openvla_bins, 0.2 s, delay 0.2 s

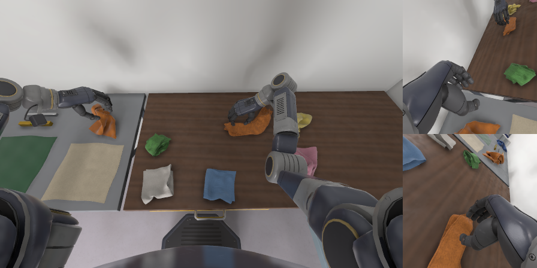R 174 -51 748, -3 54 84, -100 -1 -3, 39, tips 15 20 124, 21 74 125, 4 74 125, -12 75 122, -28 77 109. L -364 -78 607, 18 39 90, -75 64 -13, 36, tips 15 -21 124, 21 -72 125, 4 -72 125, -12 -72 122, -28 -74 109. Base. Head 0 57. Camera 1471, 0 -54 -84

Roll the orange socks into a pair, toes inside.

130 132 134 128 128 128 103 128 128 128 128 128 128 128 128 128 128 128 128 128 128 128 128 128 128 128 128 128 94 128 128 128 128 128 128 128 128 128 128 128 128 128 128 128 128 128 128 128 128
